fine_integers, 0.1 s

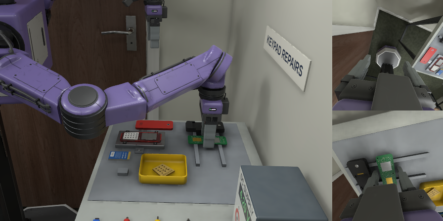R 600 -278 20, 0 0 -100, -16 -99 0, 54. L 488 94 195, 0 0 -100, 0 -100 0, 94. Camera 373 -1024 481, 13 89 -44, 99 -14 2
59997,-27765,2006,31274,-2494,-33,5439,48833,9402,19546,-31414,-1,0,9400

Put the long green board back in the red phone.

60014,-27791,1988,31331,-2416,-42,4101,48835,9403,19542,-31412,-10,-1,9400
